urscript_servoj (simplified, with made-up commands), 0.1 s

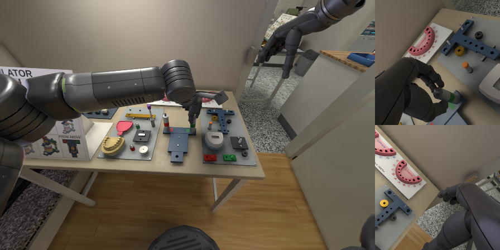R joints 136 64 -86 95 -90 92 -149, 507 -358 1107, 0 0 -100, 100 0 0, 96, tips 15 -12 123, 21 106 124, 4 106 125, -13 107 122, -28 104 102. L joints 112 7 -91 91 71 -69 58, 515 -125 916, 0 0 -100, -85 53 1, 22, tips 15 -28 124, 23 -66 125, 5 -65 125, -10 -41 60, -21 -39 54. Torso joints 170. Base. Camera 171 -20 1250, 67 -16 -72, -20 -98 4
right: servoj([2.3712, 1.1216, -1.5081, 1.6634, -1.5784, 1.6101, -2.5997])
right: rq_move(0)
right: set_thumb([0.015, -0.012, 0.123])
right: set_index([0.021, 0.106, 0.124])
right: set_middle([0.004, 0.106, 0.125])
right: set_ring([-0.013, 0.107, 0.122])
right: set_little([-0.028, 0.104, 0.102])
left: servoj([1.9579, 0.1241, -1.5807, 1.5939, 1.2419, -1.2022, 1.0054])
left: rq_move(196)
left: set_thumb([0.015, -0.028, 0.124])
left: set_index([0.023, -0.066, 0.125])
left: set_middle([0.005, -0.065, 0.125])
left: set_ring([-0.010, -0.041, 0.060])
left: set_little([-0.021, -0.039, 0.054])
set_torso([0.170])
set_base([0.000, 0.000, 0.0000])

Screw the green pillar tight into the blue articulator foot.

left: servoj([2.0024, -0.0143, -1.6138, 1.5278, 1.1808, -1.4813, 1.5081])
left: rq_move(194)
left: set_middle([0.006, -0.066, 0.125])
left: set_ring([-0.010, -0.041, 0.062])
left: set_little([-0.021, -0.039, 0.057])
set_base([0.000, 0.000, 0.0001])
